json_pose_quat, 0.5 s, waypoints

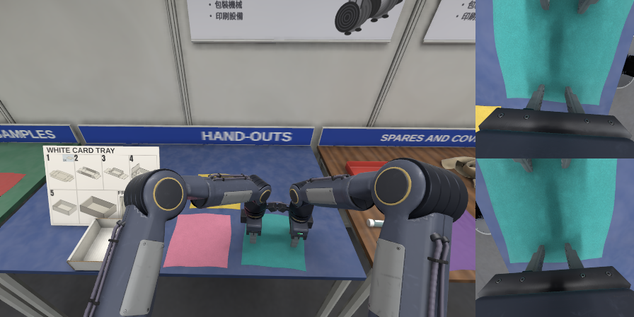R 510 -194 820, 0 0 -100, 100 -10 0, 40. L 524 -56 820, -1 0 -100, -100 9 1, 41. Base. Camera 61 -1 1511, 80 0 -61, 0 -100 0
{"right": {"position": [0.510, -0.194, 0.820], "rotation": [0.002, -0.740, -0.672, 0.000], "gripper": 0.040}, "left": {"position": [0.524, -0.056, 0.820], "rotation": [0.003, 0.673, -0.740, -0.001], "gripper": 0.041}, "base": [0.000, 0.000, 0.000]}

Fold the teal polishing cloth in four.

{"right": {"position": [0.510, -0.194, 0.814]}, "left": {"position": [0.524, -0.056, 0.812]}, "base": [0.000, -0.001, 0.000]}
